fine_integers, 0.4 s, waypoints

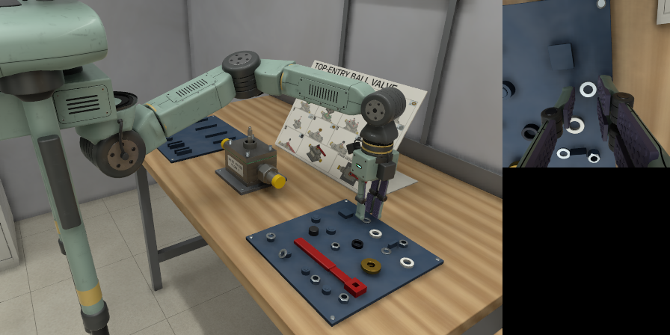R 696 -320 32, 0 0 -100, 99 -10 0, 25. Base. Camera 73 -834 534, 46 76 -46, 85 -52 0
69598,-32033,3250,-23344,-21014,50,2460,0,0,0

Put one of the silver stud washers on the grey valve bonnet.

69801,-32097,1954,-23365,-21034,-48,2459,-23,24,2
